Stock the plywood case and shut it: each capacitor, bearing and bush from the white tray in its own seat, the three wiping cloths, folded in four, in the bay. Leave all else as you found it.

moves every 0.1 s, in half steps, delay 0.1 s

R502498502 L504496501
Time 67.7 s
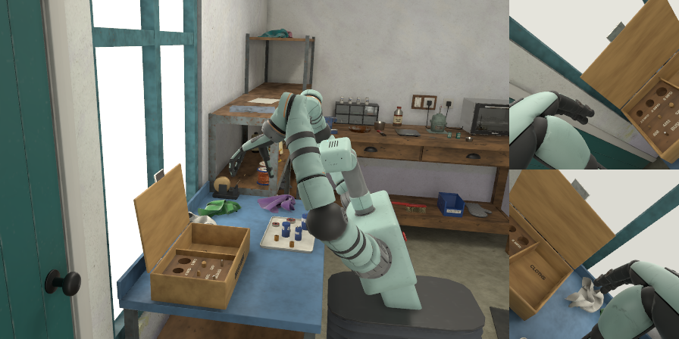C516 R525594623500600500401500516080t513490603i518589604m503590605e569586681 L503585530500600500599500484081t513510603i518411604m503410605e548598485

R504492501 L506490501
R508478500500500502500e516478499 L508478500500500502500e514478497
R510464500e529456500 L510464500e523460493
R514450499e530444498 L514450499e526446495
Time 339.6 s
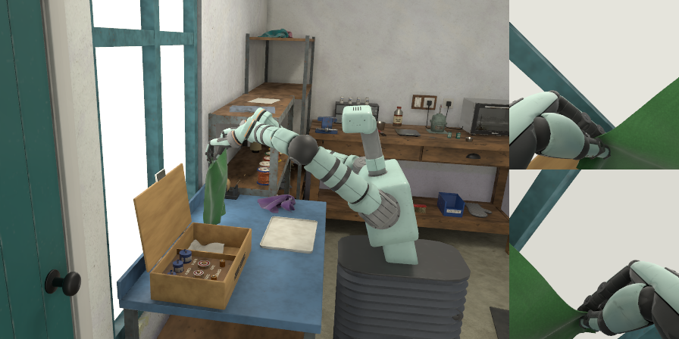C516 R472610695465593495407466515000t510535605i518540605m503539605e558618733 L465610652468594516593534484000t511466606i519458606m502459606e543579578

hold
hold
hold
hold
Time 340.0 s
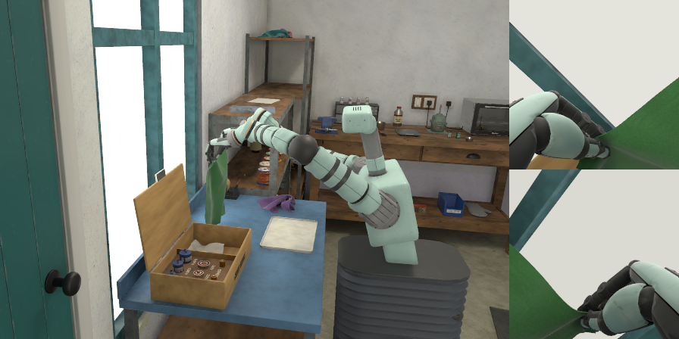C516 R472610695465593495407466515000t510535605i518540605m503539605e558618733 L465610652468594516593534484000t511466606i519458606m502459606e543579578

hold
hold
hold
hold
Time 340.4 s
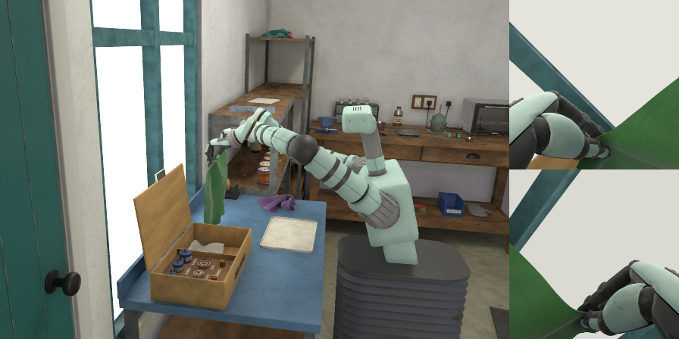C516 R472610695465593495407466515000t510535605i518540605m503539605e558618733 L465610652468594516593534484000t511466606i519458606m502459606e543579578

hold
hold
hold
hold
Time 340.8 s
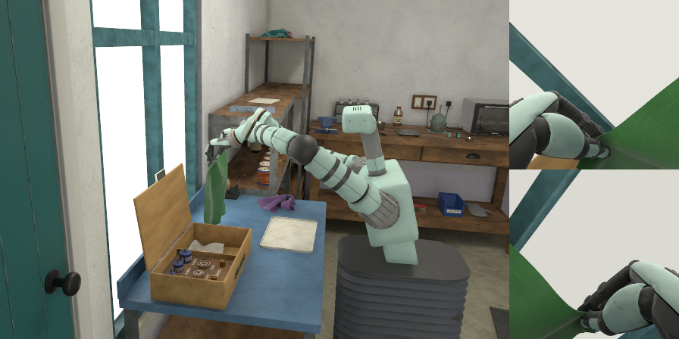C516 R472610695465593495407466515000t510535605i518540605m503539605e558618733 L465610652468594516593534484000t511466606i519458606m502459606e543579578

hold
hold
hold
R498500500506502499500 L498506498
R495506503512506498500 L493516497
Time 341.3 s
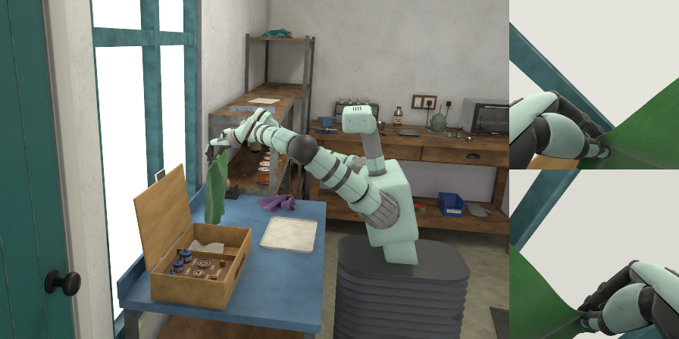C516 R472610695465594497407466515000t510535605i518540605m503539605e558618732 L465611652468594516593534484000t511466606i519458606m502459606e543579578

R493512504518508497500 L493524497498498500500
R495516503520508496500 L497528496
R504518501516506497500 L507528496
R518518498510504498500 L519524494498500500500
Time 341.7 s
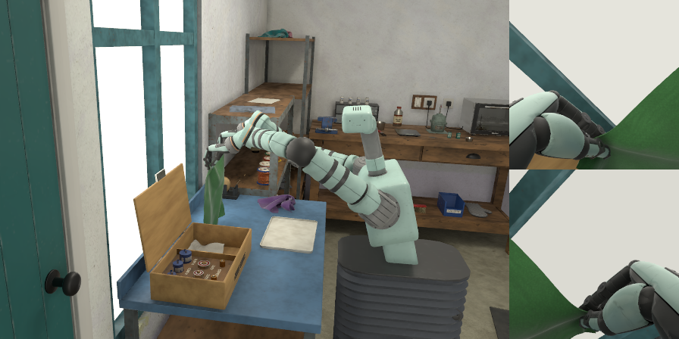C516 R471614697468594511407466515000t510535605i518540605m503539605e556618730 L464617651468594515593534485000t511466606i519458606m502459606e541581578

R530516496506502499500 L529518494
R538514495502502498500 L537514493500500498500
R543512491 L543510491499500496500
R545510491501500496500 L545510491499500496500
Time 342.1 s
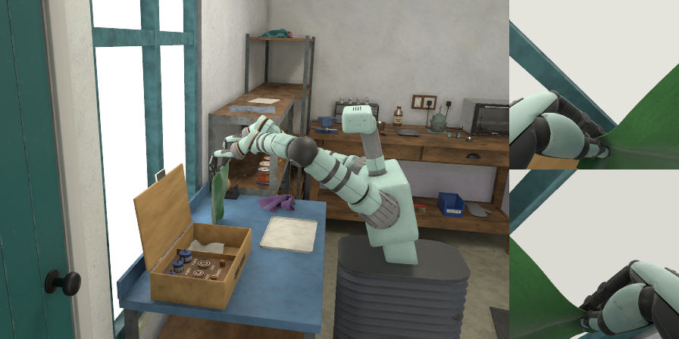C516 R478618696469594513407467516000t510535605i518540605m503539605e559620734 L471621650469594514593533485000t511466606i519458606m502459606e543579575

R545510491501500496500 L545510491499500496500
R545510491499500496500 L543512491499500496500
R545514491499500494500 L543514491499500494500
R543518491499500494500 L541518492499500494500e507492495
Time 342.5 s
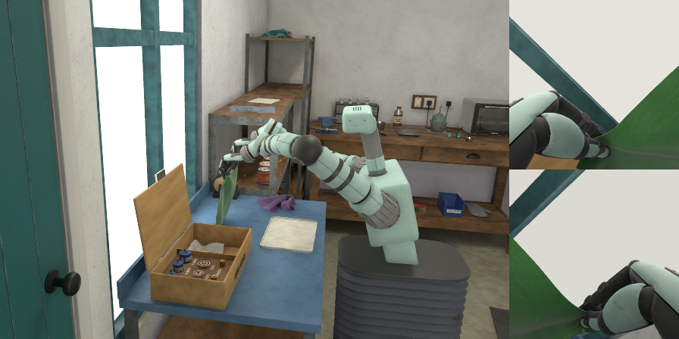C516 R488622694471595513406470516000t510535605i518540605m503540605e562620739 L480625649472595514594530484000t511466606i519458606m502459606e545577571

R543520491499500494500 L539520492499500494500
R541522492499500494500 L539522492499500494500
R537524493499500494500 L537526493
R535526493499500494500 L535528493499500496500
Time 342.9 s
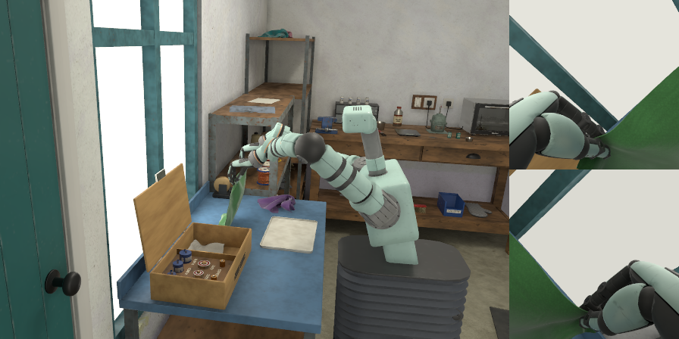C516 R496627693475596513405473516000t510535605i518540605m503540605e565621743 L489630647475596513595527484000t511466606i519458606m502459606e547575569

R535530493499500494500 L533530493499500494500
R533532493499500494500 L529532494499500494500
R531532494499500494500 L529532494
R529532494 L529534494499500496500
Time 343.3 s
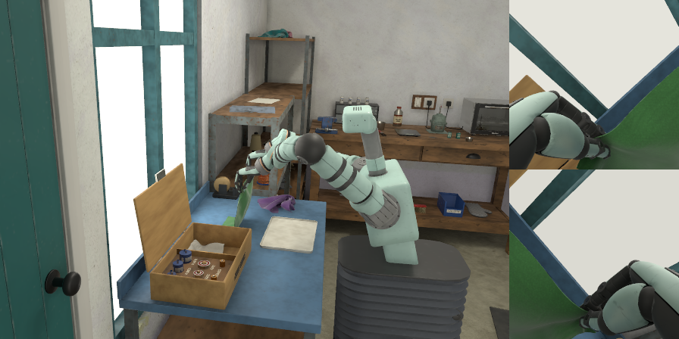C516 R503635692478597512404477516000t510535605i518540605m503540605e568623746 L495638646478597513596524484000t511466606i519458606m502459606e546576568

R529534494499500496500 L527534495499500496500
R527536493499500494500 L527534495499500496500
R527536493 L527534495499500496500
R527536495499500496500 L527536493499500496500e494506511
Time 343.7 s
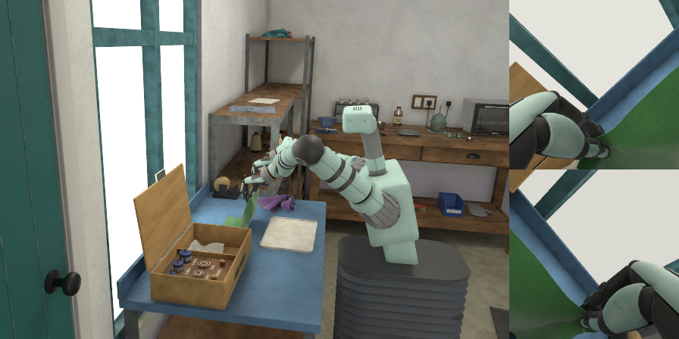C516 R509644691481598511403479516000t510535605i518540605m503540605e570625748 L501646645481597512597521484000t511466606i519458606m502459606e545577569

R527536495 L525536493499500496500
R527536495499500496500 L526536495499500496500
R524532495 L522532496
R519528494 L520528496500500498500
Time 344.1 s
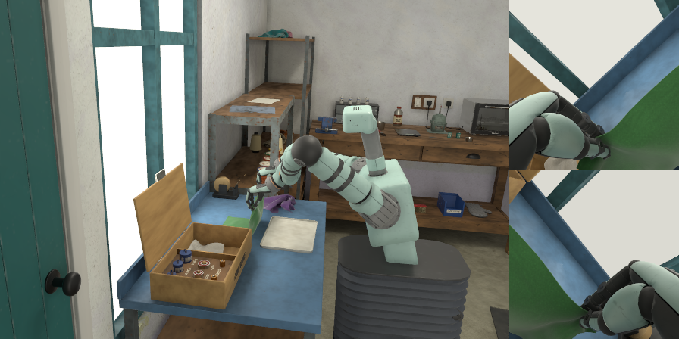C516 R515652690483598511403482516000t510535605i518540605m503540605e572628750 L506655644483598512597518484000t511466606i519458606m502459606e544579571

R515520495502500498500 L516520497500500498500
R512512498 L512512498
R508504498500500498500 L507504496
L504500497
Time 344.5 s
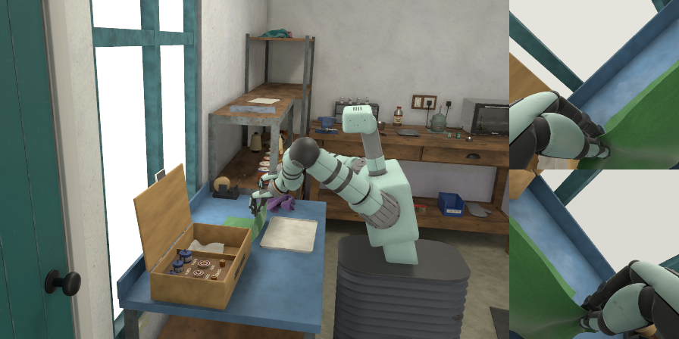C516 R517656690484598511403483516000t510535605i518540605m503540605e572630750 L508658644484598512597518484000t511466606i519458606m502459606e543580572

hold
R502496498
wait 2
R492500502500500498500 L492500502500500498500
R478504504499500496500 L480502504497500495500
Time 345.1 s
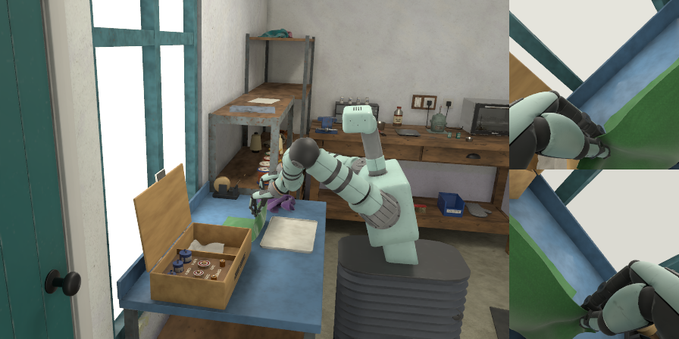C516 R517656690485598511403483516000t510535605i518540605m503540605e572630750 L508658644484598512597517484000t511466606i519458606m502459606e542580572

R467508507497500495500 L469506506496500493500
R459510508496500493500 L463508507496500491500
R457514509498500490500 L461512508498500490500
R457514509498500490500 L461512508498500490500
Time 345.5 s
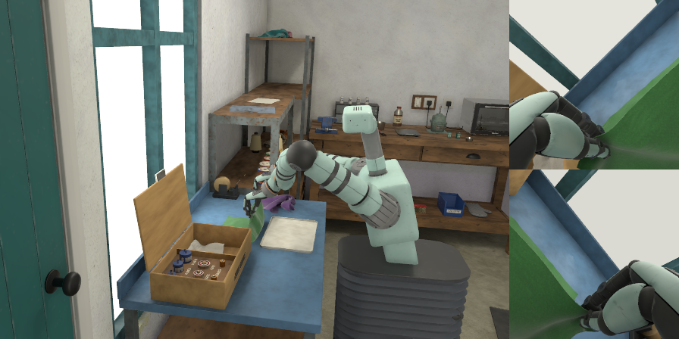C516 R509658691491599509402489516000t510535605i518540605m503540605e570633748 L501661646491599509598510484000t511466606i519458606m502459606e540584573

R459516508498500492500 L462516505498500490500
R460518506498500492500 L462516505498500492500
R460520506498500492500 L462518505498500492500
R460520506498500492500e481526477 L462520505498500492500
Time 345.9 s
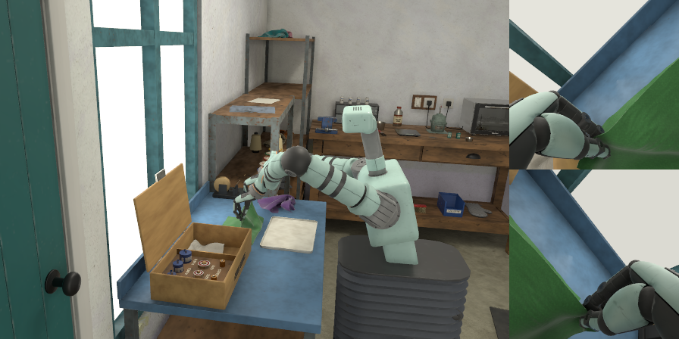C516 R499663693498600508401497516000t510535605i518540605m503540605e567636744 L492665647499600507599503484000t511466606i519457606m502459606e536590576

R460522506498500492500 L464520505498500492500
R462524505498500492500 L466522505498500492500
R464526505498500492500 L466524505500500490500
R466528505498500492500 L468524504500500490500e485538525
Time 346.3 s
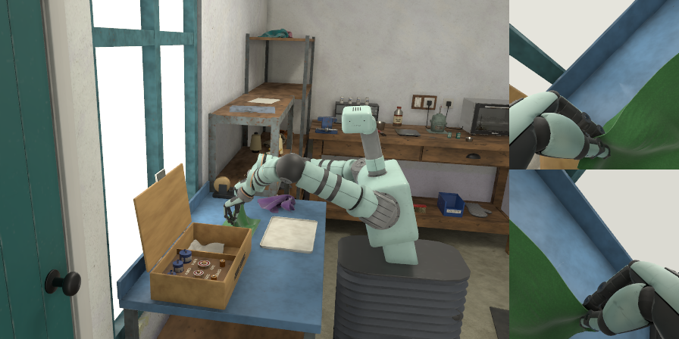C516 R490669695505600506401504516000t510535605i518540605m503540606e563640739 L484670649506600506599495484000t511466606i519457606m502459606e533597579

R466528505498500492500 L468526504498500492500
R468530504498500492500 L471528506499500494500
R471532506498500492500 L470528504499500494500
R472532503499500494500 L472528503498500492500
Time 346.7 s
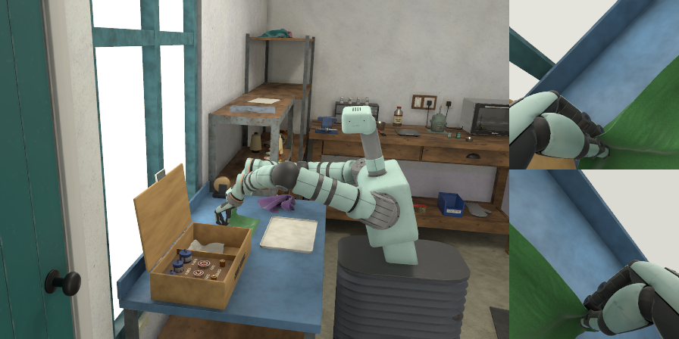C516 R483677696513599505402512516000t510535605i518540605m503540606e559643733 L477677650513599505598488484000t511466606i519457606m502459606e530605584

R474528503499500496500 L478528502499500494500
R478524502499500496500 L482524502501500496500
R486518503499500496500 L486516501
R492512500 L492510500500500498500
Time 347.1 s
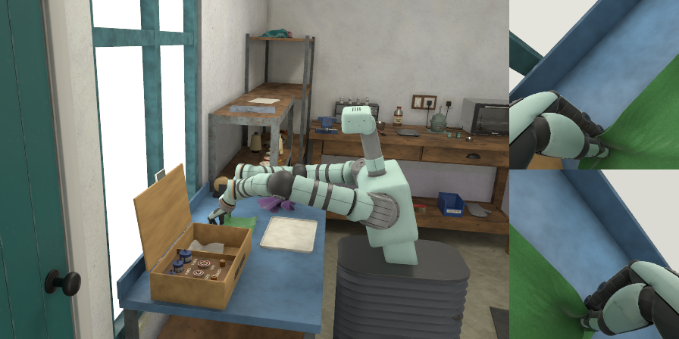C516 R477683697517598504403516516000t510535605i518540605m503540606e557645729 L471683651518598504597483484000t511466606i519457606m502459606e528612587

L498504500
R502498500
hold
hold
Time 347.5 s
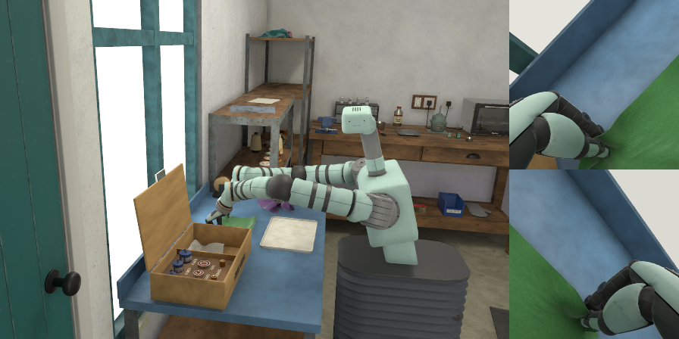C516 R476685697518598504403517516000t510535605i518540605m503540606e556646728 L470685651518598504597482484000t511466606i519457606m502459606e528614588

hold
R504498499t505519492i498488494m501495497 L504496499t504477491i498514494m502507496
R506498499t504505497i499500499m501505499 L506496499t503492497i499502498m501497498
Rt503490500i500515502m501516501 Lt502509499i500487501m500485499
Rt503483500i500519500m500516500 Lt503516499i502484500m501485499
Rt504481501i500519500m501517500 Lt503518498i501483499m501484499
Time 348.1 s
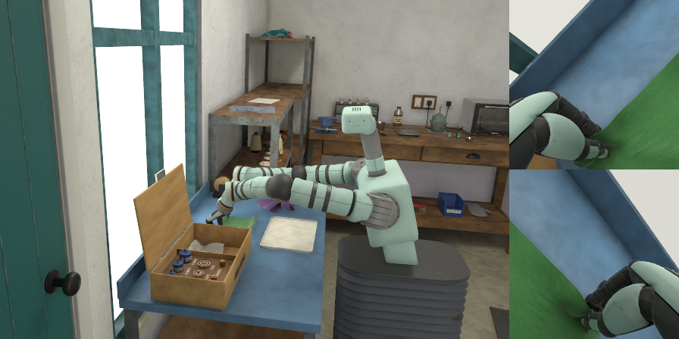C516 R477685697518598504403517516003t511532604i518547606m503549606e557646728 L471685651518598504597482484003t511467605i517452606m503451605e528613588

Rt501489500i500510499m501509499 Lt501512499i500491499m501492500
Rt500496500m501504500 Lt500504500
Ri499500500 Li499500500
R502494498i500499500 L502494498i500501500
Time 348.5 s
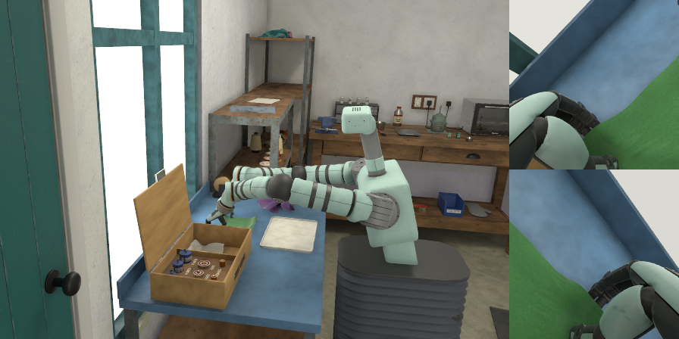C516 R477685697517598504403517516029t513518604i518560605m504560605e557646728 L471685651518598504597482484030t513482604i518440605m504440605e528613588

R498486498 L496480499
R496476501 L492462502
R496468501 L497446505500502500500
R496460503 L504440507500506502500t500501500i500499500m500499500
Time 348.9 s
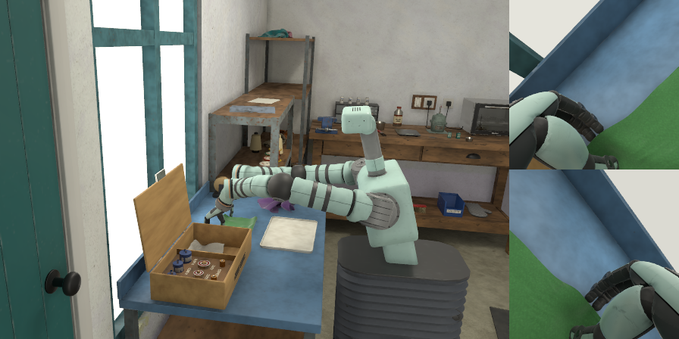C516 R475682697518598504403517516029t513518604i518560605m504560605e556644727 L469679651518598504597482484029t513481605i518440605m504440605e529611588

R501456504 L510456508501516504500
R509458506i500501500 L514474509501526506500t500502500i500498500m500498500
R516464509 L516484511501528506500e500502490
R521468514498500500500m500501500 L519488513503530505500t500502500i500498500m500498500e498502492
